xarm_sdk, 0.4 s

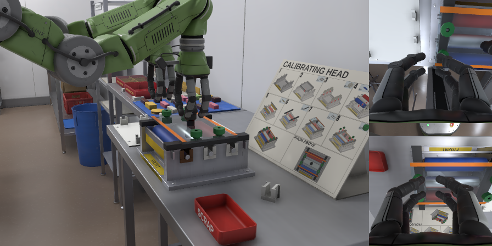R 468 -114 157, -1 1 -100, 0 100 1, 21, tips 18 -18 147, 18 19 147, -18 18 146, -18 -18 146. L 468 106 158, -1 1 -100, 0 -100 -1, 21, tips 18 19 147, 18 -18 147, -18 -19 147, -18 18 147. Base. Camera 96 -944 381, 38 89 -27, 92 -39 0
right.set_servo_cartesian([468.0, -114.3, 156.5, 179.6, -0.4, 180.0])
right.set_gripper_position(141)
right.move_thumb(18.4, -18.3, 147.0)
right.move_index(18.4, 18.6, 146.9)
right.move_middle(-18.4, 18.4, 146.4)
right.move_ring(-18.4, -18.3, 146.4)
left.set_servo_cartesian([467.6, 105.8, 158.0, -179.6, 0.4, 0.0])
left.set_gripper_position(139)
left.move_thumb(18.4, 18.7, 146.6)
left.move_index(18.4, -17.9, 146.7)
left.move_middle(-18.4, -18.5, 146.5)
left.move_ring(-18.4, 18.5, 146.5)
base.move(0.0, 0.0, 0.0)

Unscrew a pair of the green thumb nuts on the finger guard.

right.set_servo_cartesian([463.0, -109.2, 159.6, 179.9, -0.1, 180.0])
right.move_thumb(18.4, -18.9, 147.2)
right.move_index(18.4, 18.5, 147.1)
right.move_middle(-18.4, 19.0, 146.7)
right.move_ring(-18.4, -19.0, 146.7)
left.set_servo_cartesian([462.7, 110.7, 160.0, -180.0, 0.0, 0.0])
left.set_gripper_position(138)
left.move_thumb(18.4, 18.8, 146.6)
left.move_index(18.4, -18.1, 146.8)
left.move_middle(-18.4, -18.8, 146.6)
left.move_ring(-18.4, 18.8, 146.6)
base.move(13.1, -17.5, -0.9)
